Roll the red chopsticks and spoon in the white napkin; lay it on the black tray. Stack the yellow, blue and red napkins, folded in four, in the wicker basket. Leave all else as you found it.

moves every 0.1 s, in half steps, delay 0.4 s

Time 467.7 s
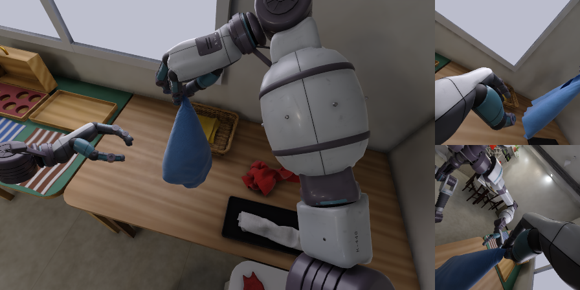C554 R487579341465590524409473467000t517551653i530561655m505563654e550591249 L439636344593533487486500401042t521473653i530410655m506411655e277598297

hold
R498500501506506499500
R495502503511512495500
R495500503515514493500e521502473
R495500503517516494500
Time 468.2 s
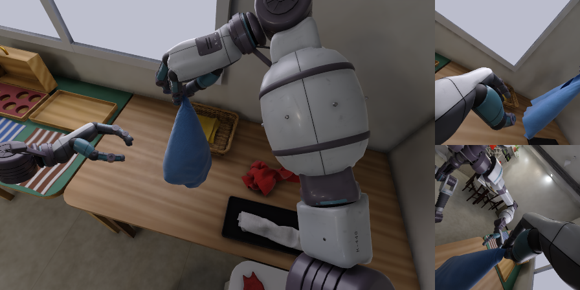C554 R487579341465590524409473467000t517551653i530561655m505563654e550591249 L439636344593533487486500401042t521473653i530410655m506411655e277598297

R495500503517516494500
R495502503517516494500
R494500506517518494500
R494502506517518494500
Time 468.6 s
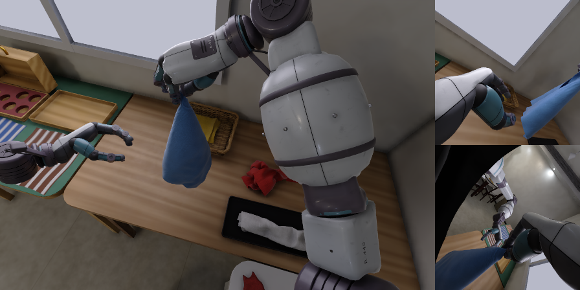C554 R487579342470589534406479473000t517551653i530562655m505563654e553592246 L439636344593533487486500401042t521473653i530410655m506411655e277597297

R493502504519518493500
R491504505519520493500e520502471
R491504505521520492500e521500469
R493504507521520492500
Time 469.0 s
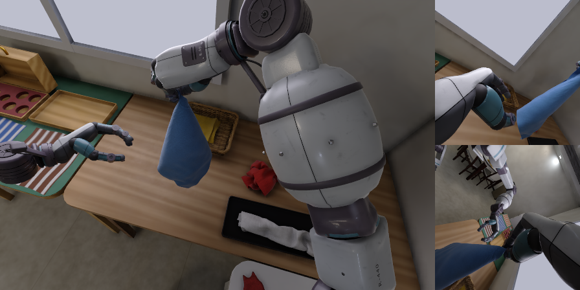C554 R486579344480585548402487483000t517551653i530562655m505563654e557593240 L439636344593533487486500401042t521473653i530410655m506411655e277597297

R493504507521522492500
R491504508524522492500
R490504506524522492500
R493504507523522491500
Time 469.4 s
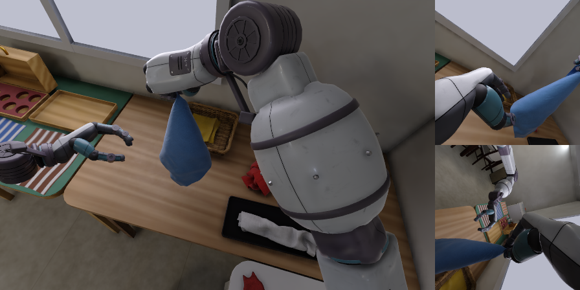C554 R485579345493579562400494496000t517551653i530562655m505563654e561593235 L439636344593533487486500401042t521473653i530410655m506411655e277597297

R491504508523522491500
R491504508523522491500
R491506508523520491500
R492504510523520491500
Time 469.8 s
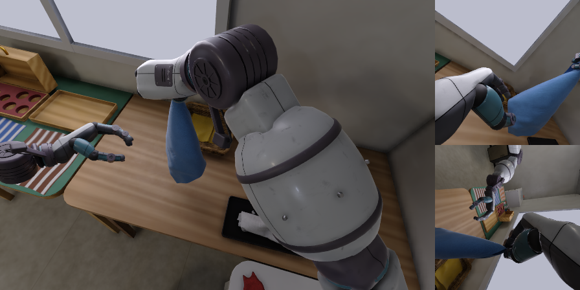C554 R484580348509568573401499512000t517551653i530562655m505563654e563594230 L439636344593533487486500401042t521473653i530410655m506411655e277597297

R492506510521520492500
R491504508519520493500
R491504508519520493500
R491504508519518493500
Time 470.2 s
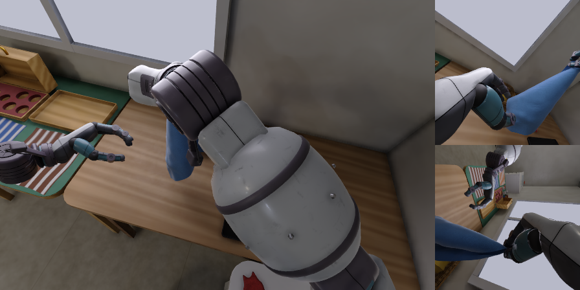C554 R483580350525554580404503528000t517552653i530562655m505563654e564595229 L439636344593533487486500401042t521473653i530410655m506411655e277597297

R492504510519518493500e485520518
R494504509518518491500
R494504509516516492500
R493502507517516494500
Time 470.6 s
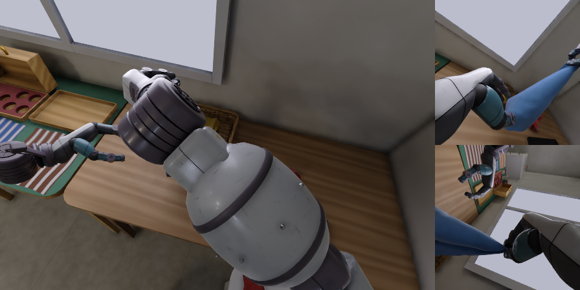C554 R482580352539541582409503542000t517552653i530563655m505563654e562599231 L439636344593533487486500401042t521473653i530410655m506411655e277597297

R493504507517516494500
R493504507515514493500
R496502505509510495500
hold
